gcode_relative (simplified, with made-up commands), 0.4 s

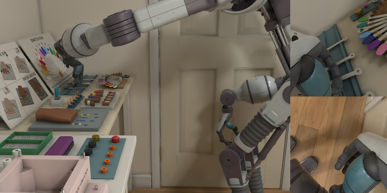R 166 -155 446, -62 -13 -77, 75 17 -63, 37, tips 21 29 153, 30 87 155, 6 87 154. L 843 341 799, 2 -3 -100, -57 82 -3, 0, tips 24 -45 133, 27 -69 136, 9 -54 86. Base. Camera -383 1488 1204, 55 -79 -28, -82 -57 -2

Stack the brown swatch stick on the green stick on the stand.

T1 G91 G1 X0.0 Y0.0 Z0.0 A0.0 B0.0 C0.0 S36.9
T2 G91 G1 X-13.6 Y-23.8 Z55.5 A0.4 B-0.3 C-5.1 S0.0
